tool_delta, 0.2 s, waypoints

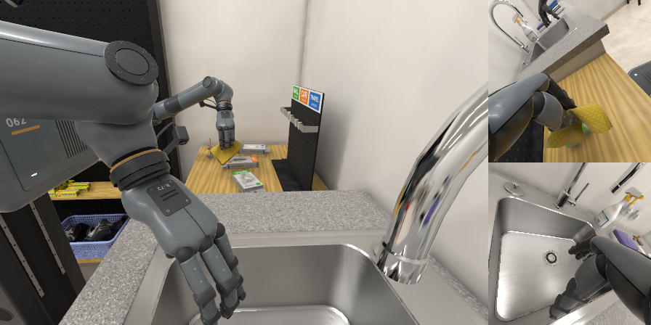R -62 248 207, 0 100 0, 79 0 -61, 96, tips 17 -13 122, 29 106 123, 6 107 125, -18 107 121. L -84 287 828, 0 100 -1, -21 1 98, 1, tips 15 -35 124, 24 -52 125, 6 -53 125, -13 -48 121. Base. Camera 440, 0 40 92, 100 0 0

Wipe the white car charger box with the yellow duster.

R499500500 L474548499500500479499t506466483i498521490m500511494r500500500 B500500501
